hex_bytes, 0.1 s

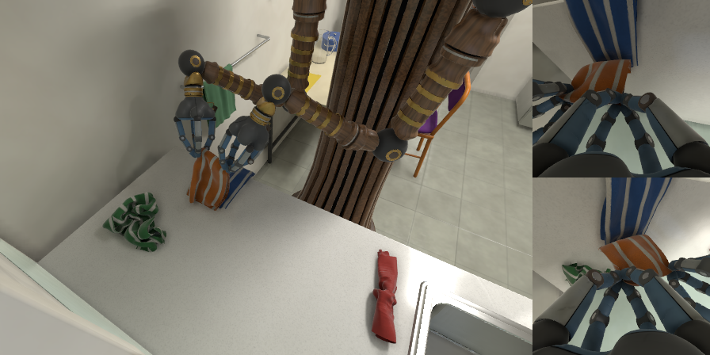R -232 626 673, 2 80 -60, 34 -57 -75, 3, tips 0 -9 179, 12 -2 180, -1 13 178, -9 1 180. L -116 628 606, -51 81 -28, 83 56 9, 2, tips 0 8 179, 12 1 178, -2 -14 177, -10 -2 178. Camera 1701, 0 75 67, 100 0 0

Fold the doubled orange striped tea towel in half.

8137E67FF800800800FFF800800800800800800800800800800800800816816803800800800FFF800800800800800800800800800800800800
